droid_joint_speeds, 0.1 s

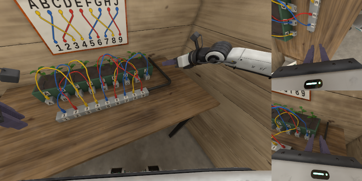R joints 95 60 -99 103 -109 33 26, 641 -215 166, 72 39 -58, 48 -88 0, 23. L joints 137 85 -115 140 -85 110 3, 293 385 170, 10 27 -96, -74 -63 -25, 23. Torso joints 321. Base. Camera 149 -4 468, 67 -3 -74, -5 -100 0

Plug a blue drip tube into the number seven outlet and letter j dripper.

done
